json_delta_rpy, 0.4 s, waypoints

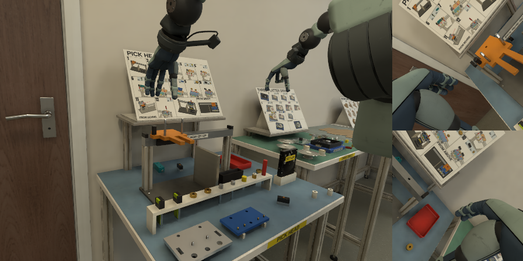R 517 -222 397, 0 0 -100, 100 0 0, 81, tips 13 -9 104, 20 84 105, 5 87 105, -8 33 56. L 476 298 370, 0 0 -100, -100 0 0, 81, tips 13 10 103, 18 -89 104, 3 -89 105, -11 -90 102. Base. Camera -27 565 401, 79 -58 -21, -58 -81 5

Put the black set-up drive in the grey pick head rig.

{"right": {"position": {"x": -0.2, "y": -21.3, "z": -70.0}, "grip": 0.62, "thumb": {"thumb_x": 0.1, "thumb_y": 16.8, "thumb_z": 0.7}, "index": {"index_x": 0.0, "index_y": -17.7, "index_z": 0.2}, "middle": {"middle_x": 0.0, "middle_y": -17.4, "middle_z": 0.0}, "ring": {"ring_x": 0.1, "ring_y": -0.1, "ring_z": -0.1}}, "left": {"position": {"x": 0.2, "y": -1.0, "z": 0.1}}, "base": {"forward": 0.6, "left": 0.9, "turn_left": 0.0}}
